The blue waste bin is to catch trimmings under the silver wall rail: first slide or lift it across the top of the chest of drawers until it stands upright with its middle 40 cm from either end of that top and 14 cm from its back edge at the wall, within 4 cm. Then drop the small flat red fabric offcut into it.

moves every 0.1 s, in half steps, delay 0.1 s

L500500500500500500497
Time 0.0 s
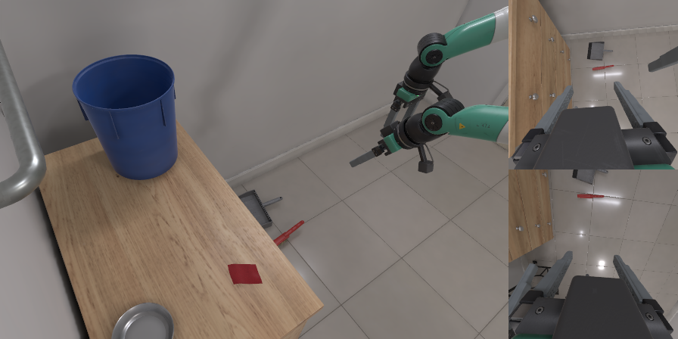C548 R611659436500600500581500558080e654555426 L582658406472588539581500558080e629569342

L491496502
L479490507499498502494
L449474517500496506500
L418460527500494508496
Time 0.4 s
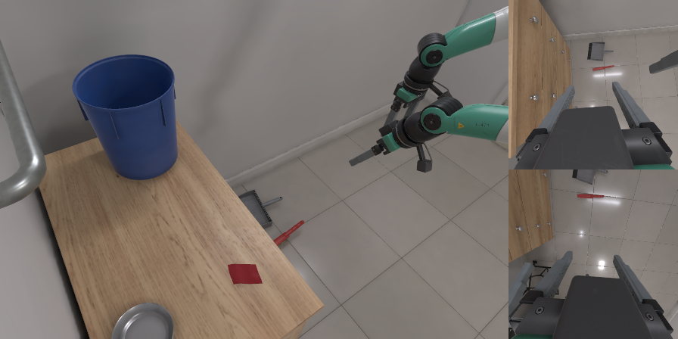C548 R612659436500600500581500558080e654555426 L581658407471587539581500559074e629569342

L391446533501492513500
L375438537501490513497
L371434538498490514500
L371432538498490514497
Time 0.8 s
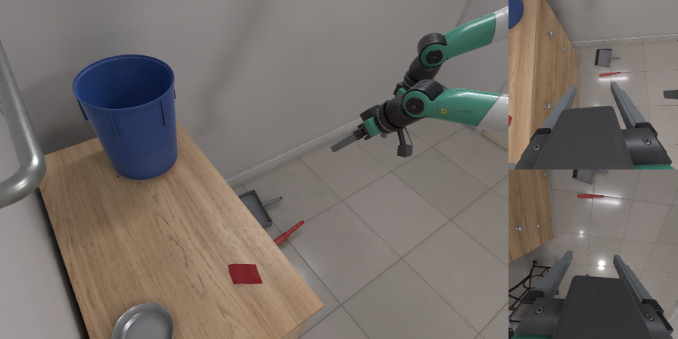C548 R611659436500600500581500558080e654555426 L565650412465585538578505562067e626570349

L371432538498490514500
L371432538500490515497
L371432538500490515500
L371430538500490515497
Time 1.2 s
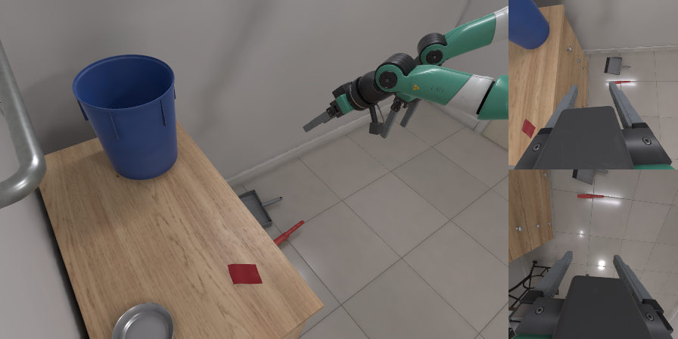C548 R611659436500600500581500558080e654555426 L544639418457583536575511566061e617571357

L371430538498490514500
L371428538498490514496
L373428539501490513500
L373428537500490515497
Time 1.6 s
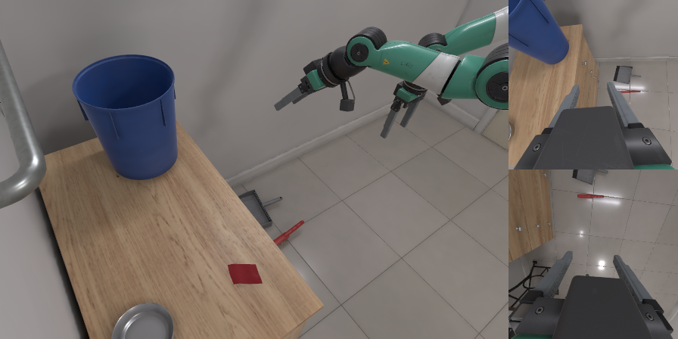C548 R611659436500600500581500558080e654555426 L524628423449580533570517569054e605569367

L384432534501490513500
L398440529499492512497
L423452524500494508500
L446466516500496506500
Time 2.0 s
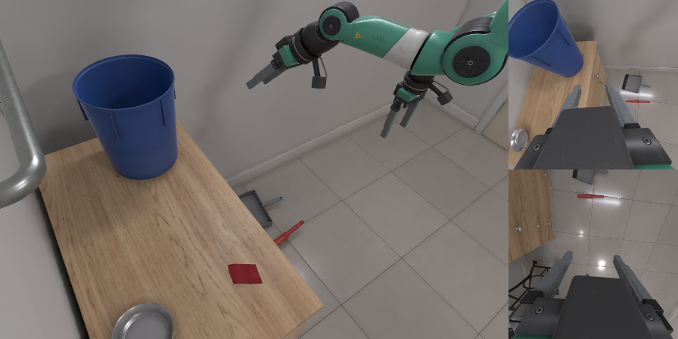C548 R611659436500600500581500558080e654555426 L506618429442576530565521573048e592564375

L468480510
L484490504
hold
hold
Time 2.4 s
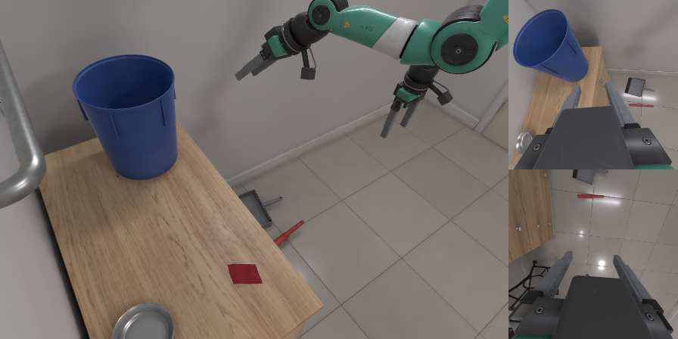C548 R611659436500600500581500558080e654555426 L501615430440575529564522574048e587561378

hold
B501501500
B507505500
B517512500
B529520500
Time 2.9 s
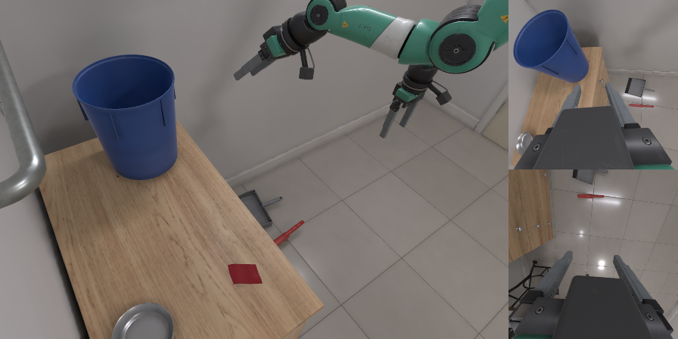C548 R610659437500600500581500558080e653555426 L499615430440575529564522574048e586561378

B539527500
B547533500
B552536500
B555538500
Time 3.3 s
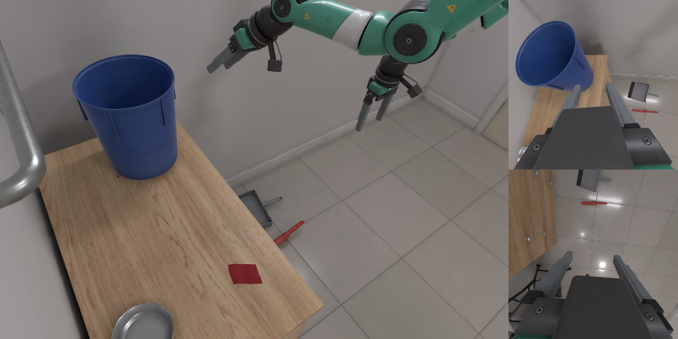C548 R591659443500600500581500558080e636555432 L480615437440575529564522574048e570561384

B554537500
B550535500
B543531500
B534525500
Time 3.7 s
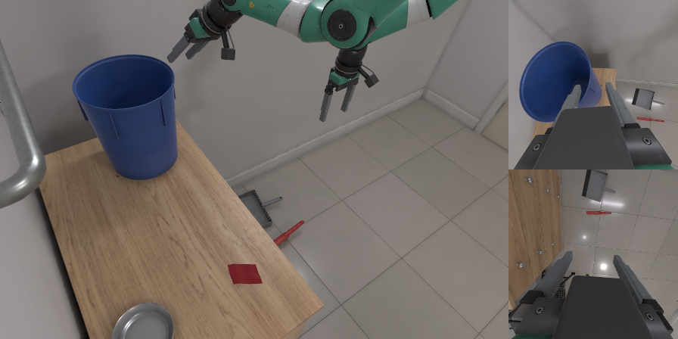C548 R566659452500600500581500558080e611555441 L456615446440575529564522574048e545561393

B524517500
B512508500
hold
hold
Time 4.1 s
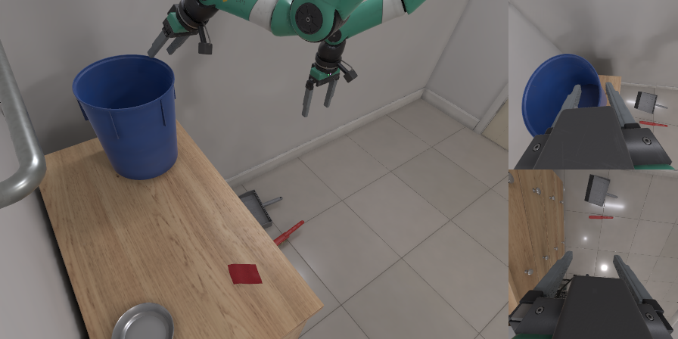C548 R556659456500600500581500558080e599555445 L445615450440575529564522574048e532561397

hold
hold
hold
L498514501499500498500
L495530505497498497500
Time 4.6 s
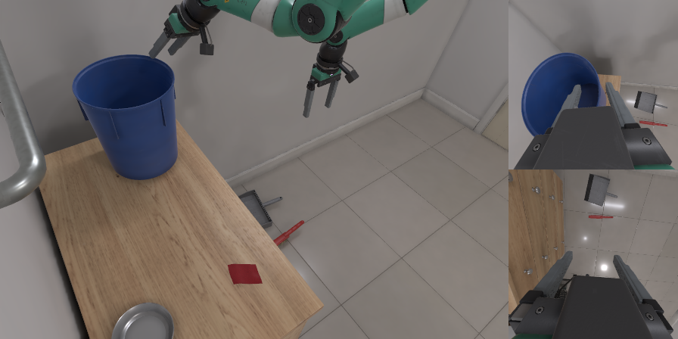C548 R557659455500600500581500558080e599555445 L446615449440575529564522574048e533561397

L490550506493498494500
L488562507493498494492
L488562505492498492500
L490556506493498494486
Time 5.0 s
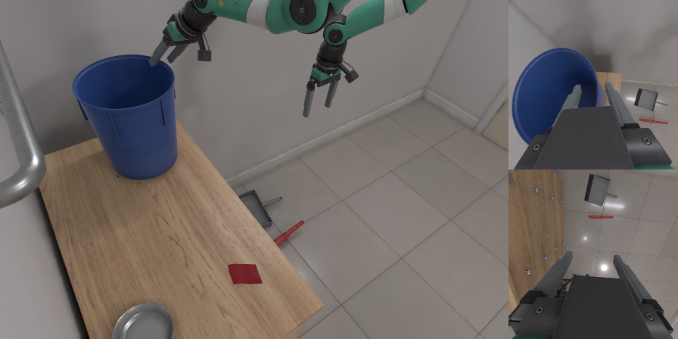C548 R557659456500600500581500558080e599555445 L445622450442577527564523574041e529559400

L493542502495498495500
L495530503497498497500
hold
hold
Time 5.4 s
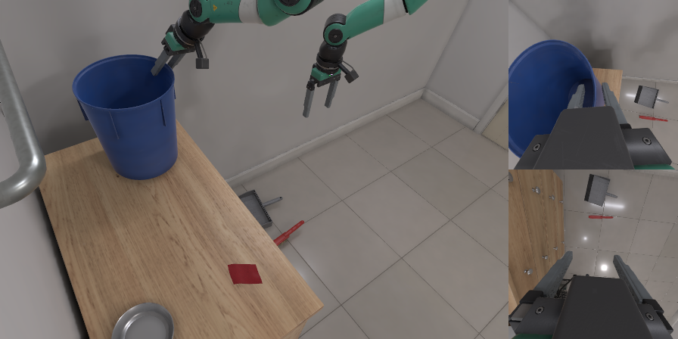C548 R557659456500600500581500558080e599555445 L443629451444579524564523574033e523553404

hold
L500500500500500500467
hold
hold
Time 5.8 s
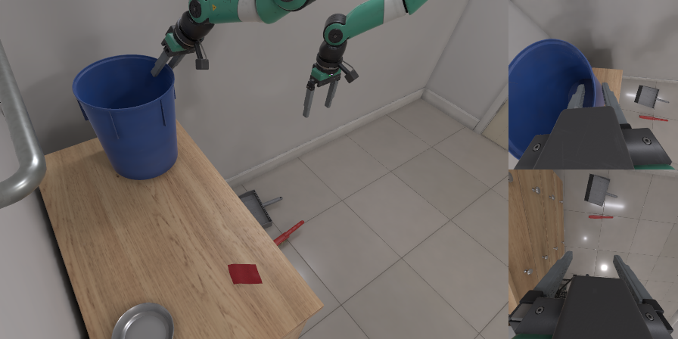C548 R557659456500600500581500558080e599555445 L443630451444580524564523574030e522552405

hold
hold
hold
hold
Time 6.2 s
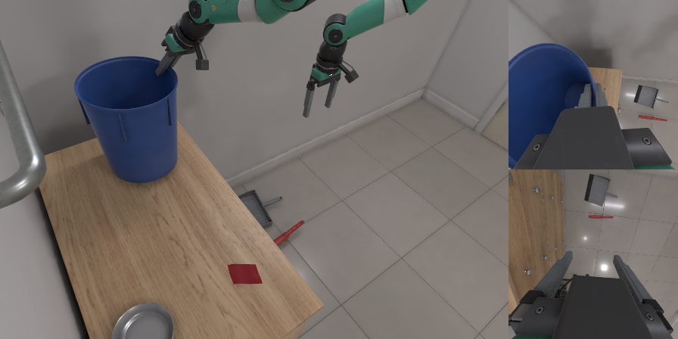C548 R557659456500600500581500558080e599555445 L443630451445580524564522574007e522552405

L498488499
L498476499
L498466499
L498466499
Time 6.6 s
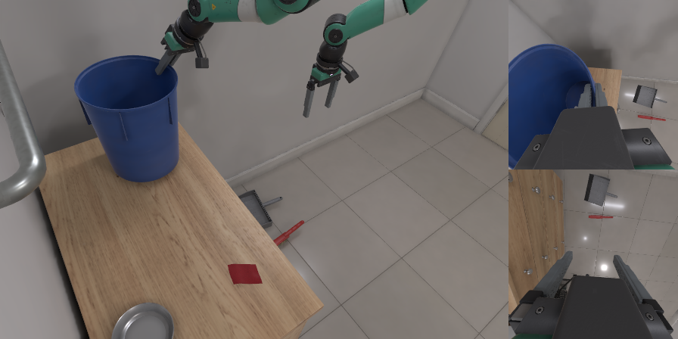C548 R557659456500600500581500558080e599555445 L443628451445580524564521574007e522552405

L500474500
hold
hold
hold
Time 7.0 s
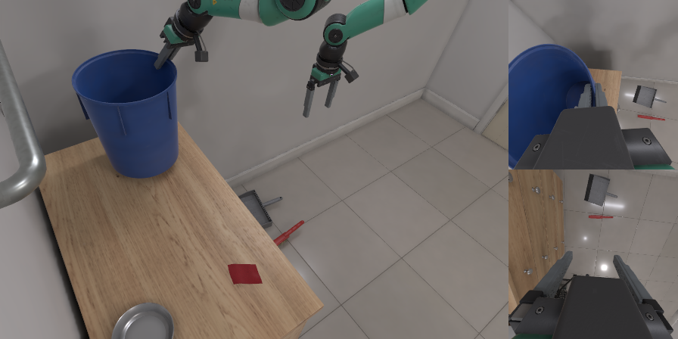C548 R557659456500600500581500558080e599555445 L444624451445580524564521574007e525555403

L498496499
hold
B499500501
L498498499495500503500 B492505511
B479514528
B465523546
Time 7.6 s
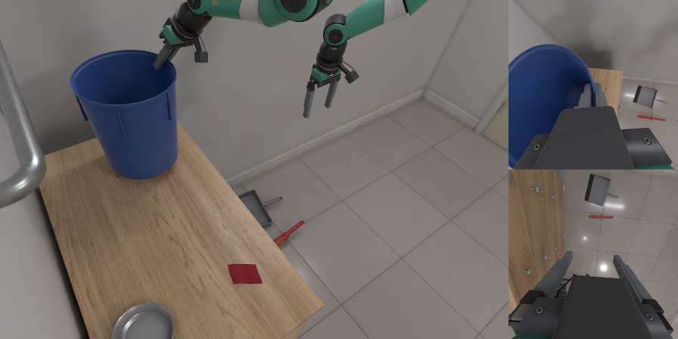C548 R556659453500600500580500560080e599555444 L443624447444580523562522575007e525555402

B456528558
B454529562
B459526556
B470520541
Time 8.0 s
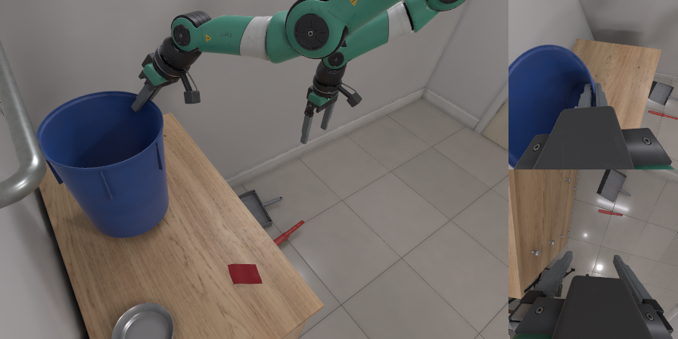C548 R551659424500600500570500572080e595555424 L440624399441580513550523584008e527554372

B485510521
hold
hold
hold
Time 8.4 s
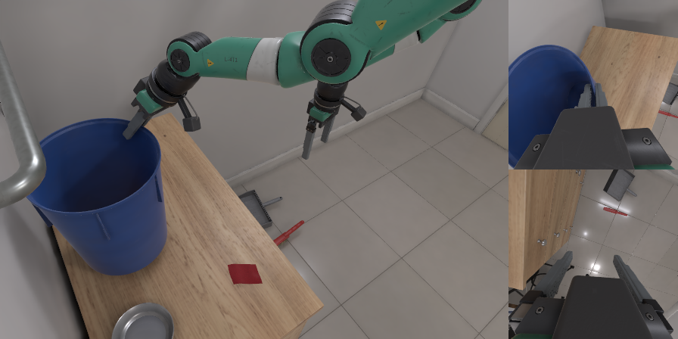C548 R550659414500600500566500575080e594555414 L441624383441580510545523586008e531554356

hold
hold
L499504496
L498512493
L496522493
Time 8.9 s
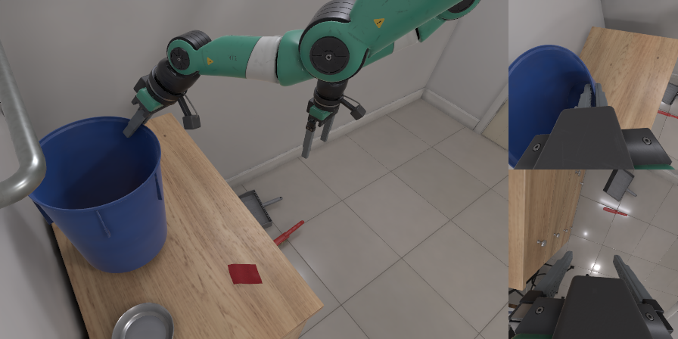C548 R550659415500600500566500575080e594555414 L441624384441580510545523586008e531554357

L497528495
L499526496
L499520498500500500533
L499512498
